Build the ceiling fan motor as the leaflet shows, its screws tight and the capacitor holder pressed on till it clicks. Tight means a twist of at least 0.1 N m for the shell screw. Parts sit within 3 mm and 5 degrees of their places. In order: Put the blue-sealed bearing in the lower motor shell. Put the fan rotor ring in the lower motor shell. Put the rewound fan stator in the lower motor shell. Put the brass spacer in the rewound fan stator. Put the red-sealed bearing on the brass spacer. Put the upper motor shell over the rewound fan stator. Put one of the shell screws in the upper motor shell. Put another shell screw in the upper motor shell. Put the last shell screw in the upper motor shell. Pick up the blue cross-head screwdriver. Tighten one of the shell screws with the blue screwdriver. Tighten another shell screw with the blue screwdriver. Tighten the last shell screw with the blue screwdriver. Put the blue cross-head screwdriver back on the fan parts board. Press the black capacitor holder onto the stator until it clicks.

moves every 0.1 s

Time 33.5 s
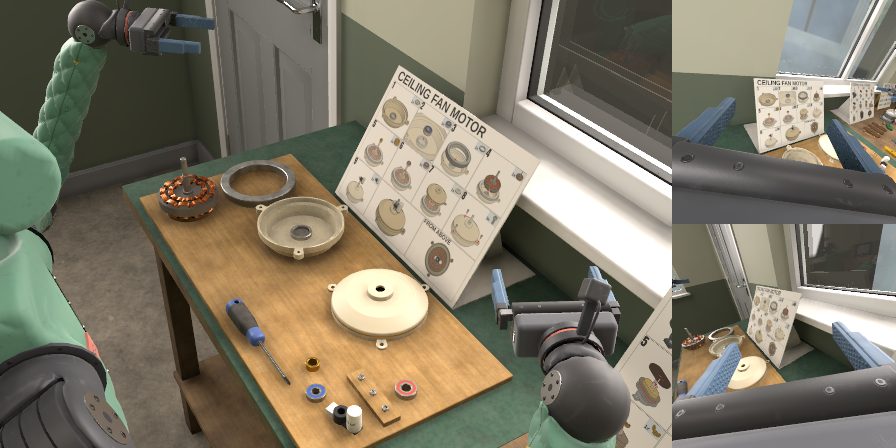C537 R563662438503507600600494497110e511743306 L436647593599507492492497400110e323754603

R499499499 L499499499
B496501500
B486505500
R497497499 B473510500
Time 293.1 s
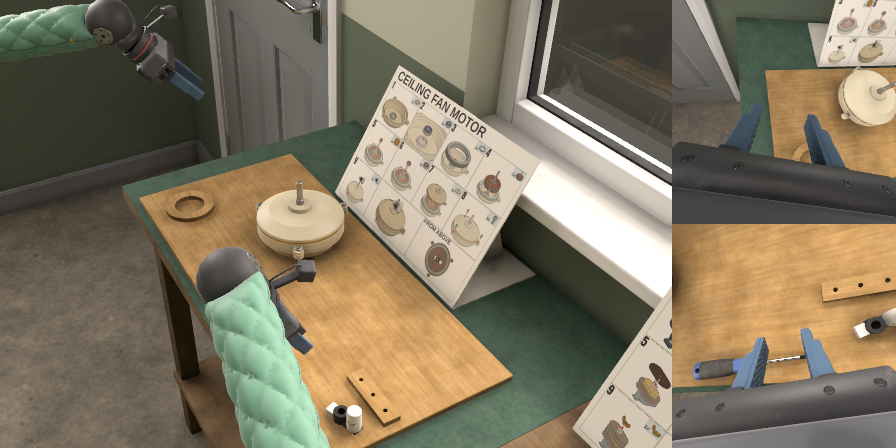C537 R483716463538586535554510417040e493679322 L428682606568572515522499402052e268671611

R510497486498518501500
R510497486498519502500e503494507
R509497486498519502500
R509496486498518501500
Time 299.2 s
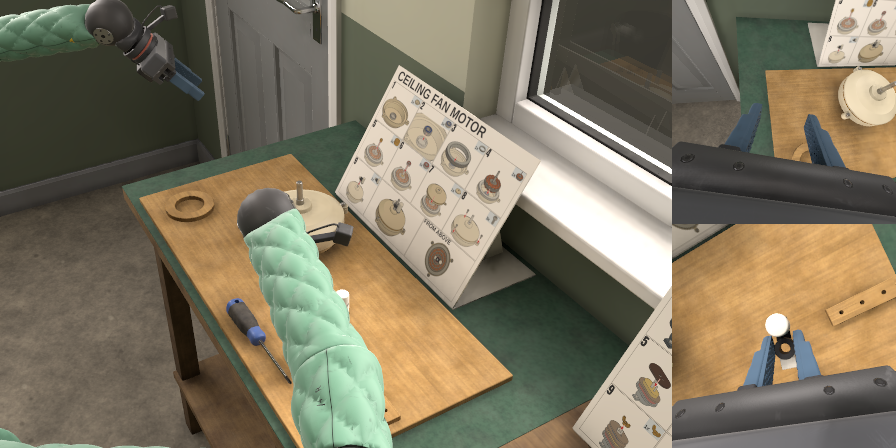C537 R495713479540591513531500405023e499656348 L428682606568572515522500402052e268671611

R494490529500480500500
R493490528501481500500
R494490527501481500500
R495490528501481500500
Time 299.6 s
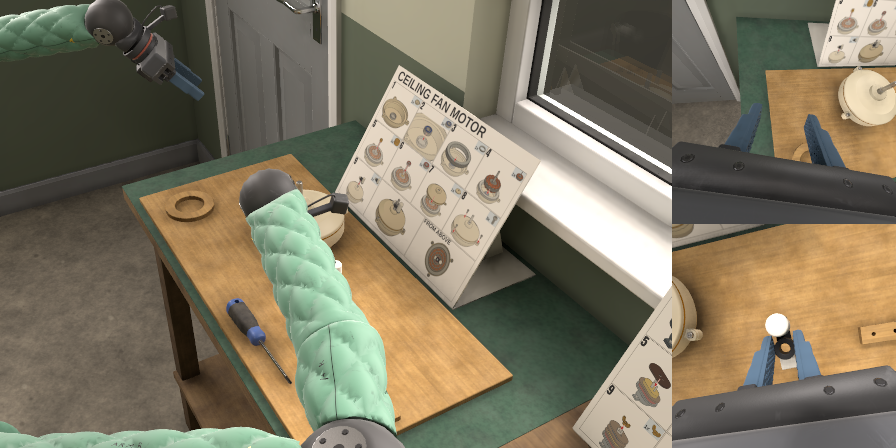C537 R493710491535591523557500418023e500654355 L428682606568572515522499402052e268671611

R494490527501481500500
R494490527500481500500e503500520
R493490528500481500500e503500522
R493490528501481500500e503502521
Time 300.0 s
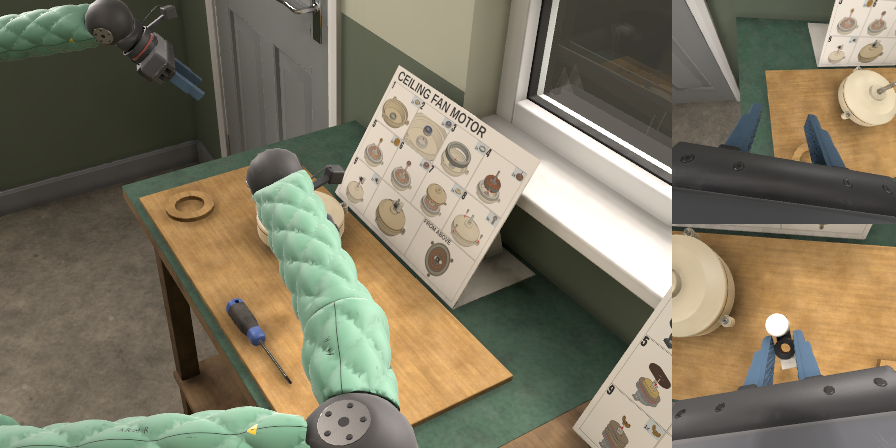C537 R490706504526591532578499437023e501654362 L428681606568572515522500402052e268671611

R493490526501481500500
R494490526501481500500
R494490527501481500500
R493490527500481500500
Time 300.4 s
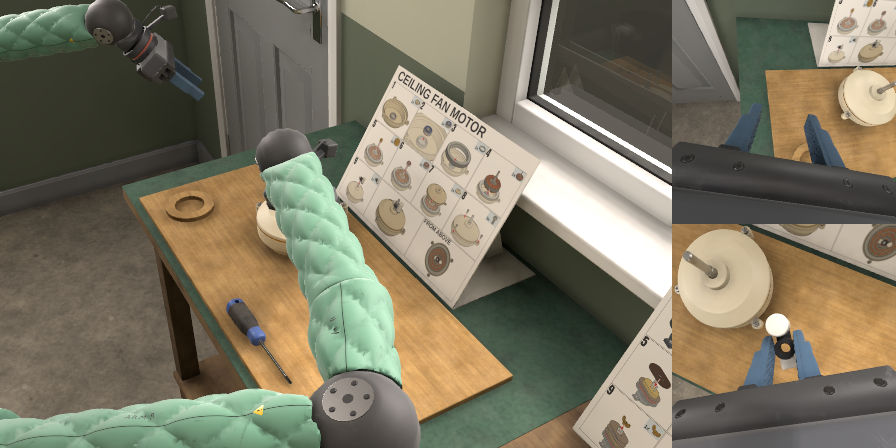C537 R487702516516591539592500462023e502655371 L428682606568572515522500402052e268671611

R493490526500481500500
R493490526501481500500
R493491526501482500500
R493490526501481500500e500505530
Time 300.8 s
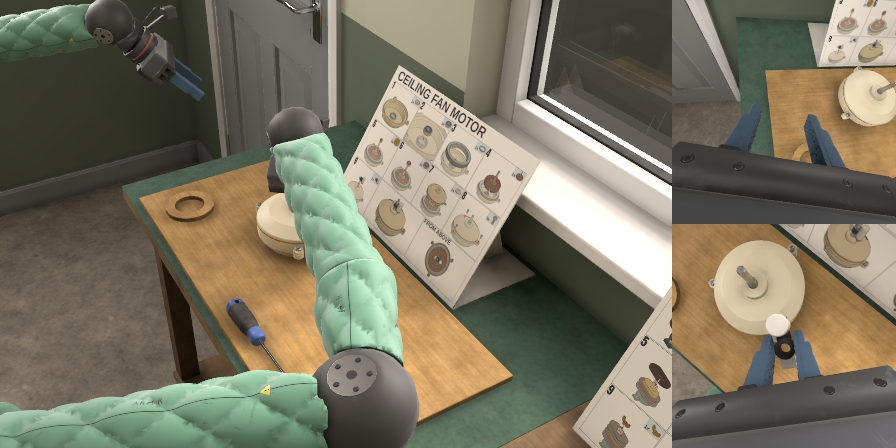C537 R485699527506591541599500486023e502657380 L428682606568572515522499402052e268671611

R493490526500481500500
R493489526500481500500
R492490526501481500500
R493490526501481500500
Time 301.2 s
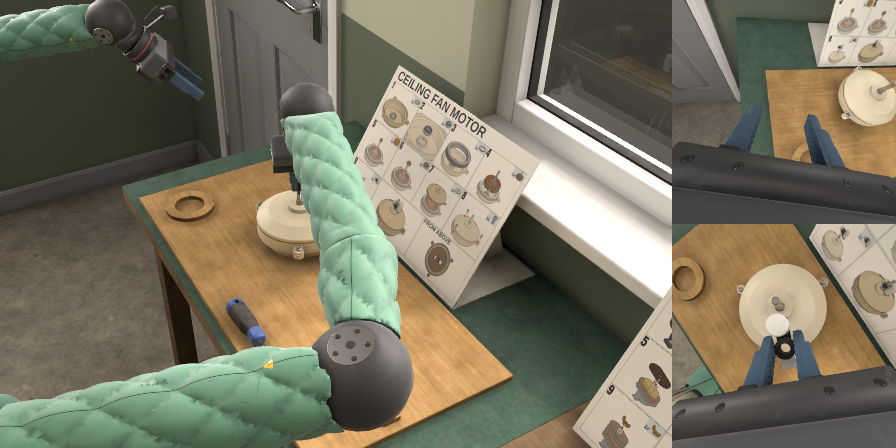C537 R482695540492591541598500518023e502659392 L427682606568572515522499402052e268671611

R494490524500482500500
R493493525500481500500
R493498524501482500500
R495506516501487500500
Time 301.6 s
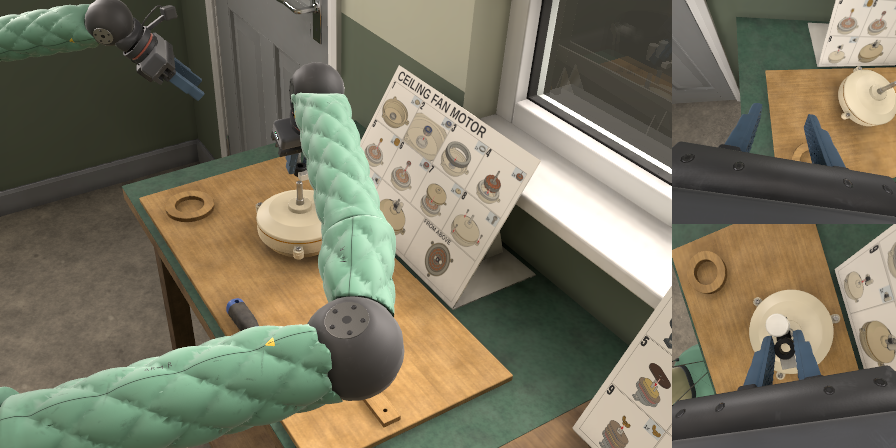C537 R479693551481591537590500544023e500662406 L428682606568572515522499402052e268671611

R497512507500494500500
R499510501500498500500
hold
R500498499
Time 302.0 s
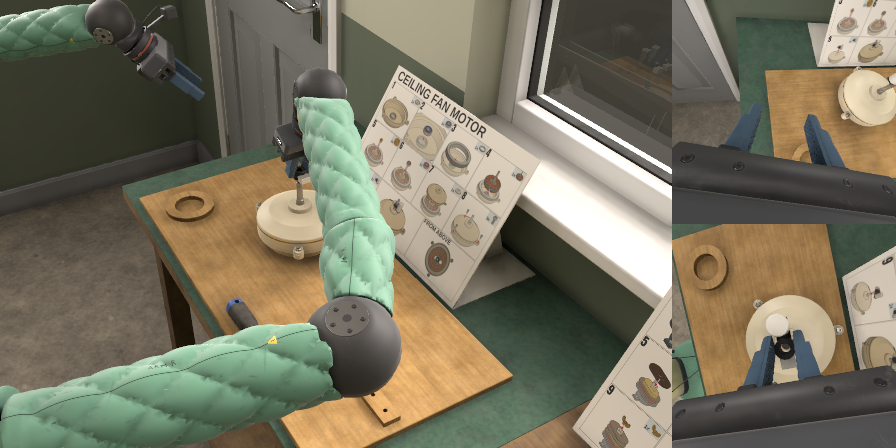C537 R479697554479591536587500550023e500665408 L428682606568572515522500402052e268671611

hold
hold
hold
R499502498501499499500
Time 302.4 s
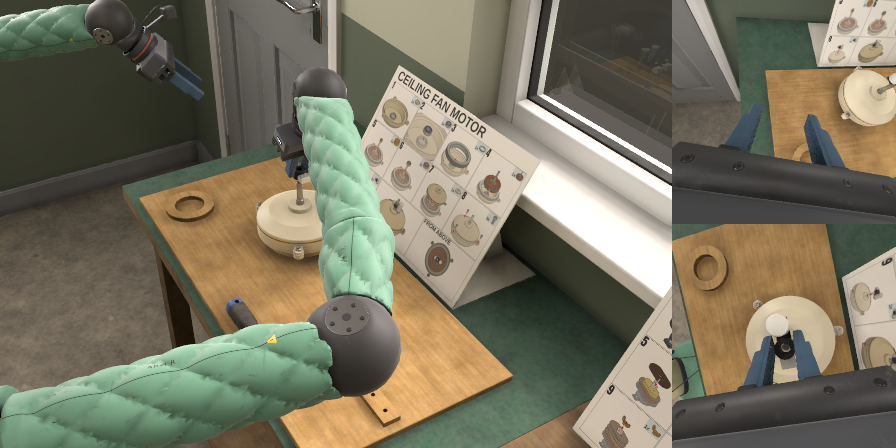C537 R479697554479591536587500550023e500665409 L427682606568572515522499402052e268671611

R499506498
R500508498
R500509499
R499512499
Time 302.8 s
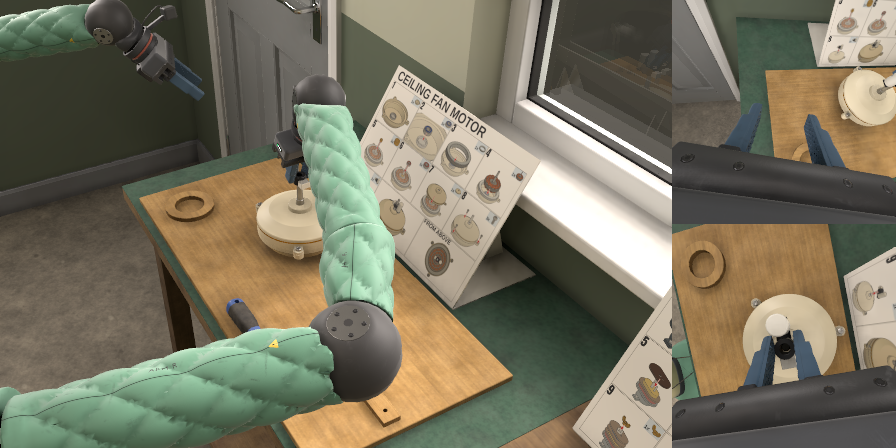C537 R478701554479591537586499550023e500667408 L428681606568572515522500402052e268671611

R499516499
R500514498
R500510498
R500508499
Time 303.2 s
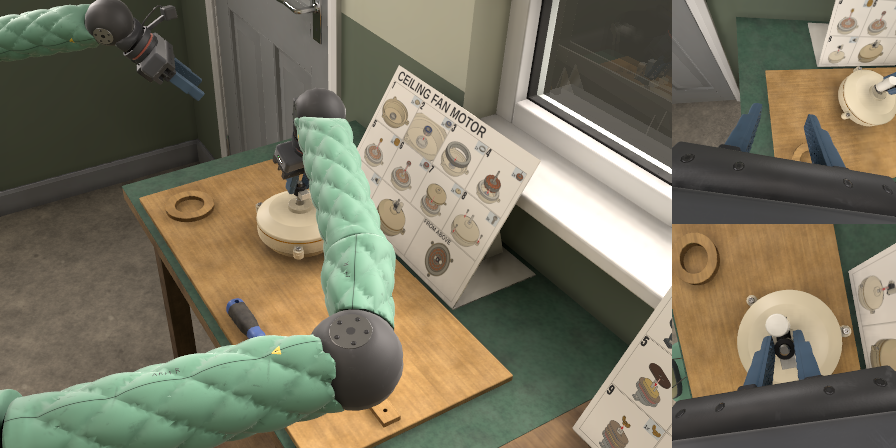C537 R478706554479591537586499550023e501670408 L428682606568572515522499402052e268671611

R500510499
R500509499
R500510499e499505506
R500510499500500500500
